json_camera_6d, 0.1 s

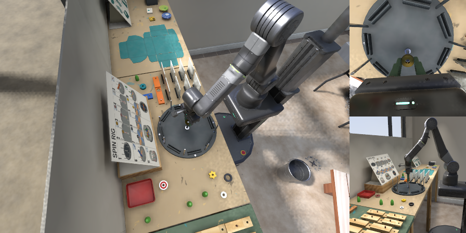R 75 26 909, -2 47 88, -48 -78 41, 33. Base. Camera 917, 2 -47 -88
{"arm": {"position": [0.075, 0.026, 0.909], "rotation": [-0.875, 0.419, -0.241, -0.483, -0.775, 0.407], "gripper": 0.033}, "base": [0.000, 0.000, 0.000]}

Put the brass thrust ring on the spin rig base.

{"arm": {"position": [0.075, 0.029, 0.914], "rotation": [-0.875, 0.418, -0.243, -0.483, -0.775, 0.407], "gripper": 0.023}, "base": [0.000, 0.000, 0.000]}
